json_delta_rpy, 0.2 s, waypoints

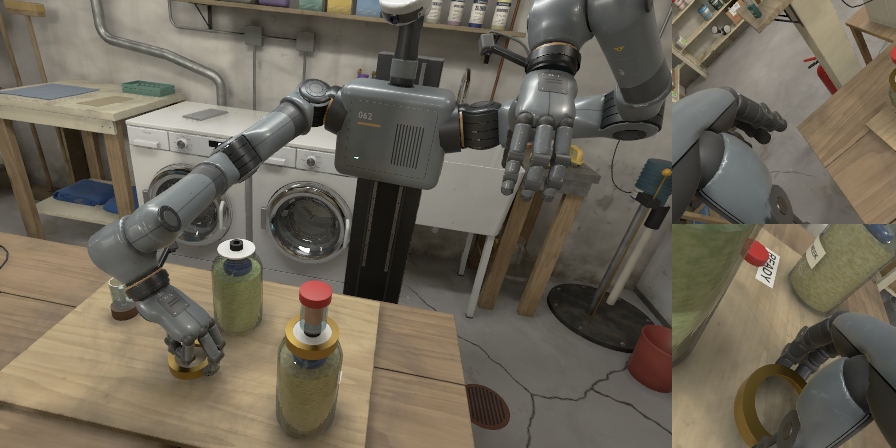R 692 -207 37, 0 0 -100, 13 99 -1, 66, tips 17 3 125, 27 85 125, 6 86 124, -13 40 61. L 545 226 403, 0 0 -100, -100 0 0, 96, tips 17 13 122, 29 -106 123, 6 -107 125, -18 -107 121. Base. Camera 1100 114 563, -86 -20 -46, -28 96 9

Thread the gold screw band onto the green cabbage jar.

{"right": {"position": {"x": -4.8, "y": 1.0, "z": 32.8}, "rotation": {"roll": 0.0, "pitch": 0.0, "yaw": 8.0}, "grip": 0.53, "thumb": {"thumb_x": 2.5, "thumb_y": 35.4, "thumb_z": -3.5}, "index": {"index_x": -1.8, "index_y": -19.3, "index_z": -2.0}, "middle": {"middle_x": 0.0, "middle_y": -18.2, "middle_z": -3.8}, "ring": {"ring_x": 0.0, "ring_y": 0.0, "ring_z": -2.1}}, "left": {"position": {"x": -0.2, "y": 0.1, "z": 0.1}}, "base": {"forward": -0.2, "left": 0.0, "turn_left": 0.0}}
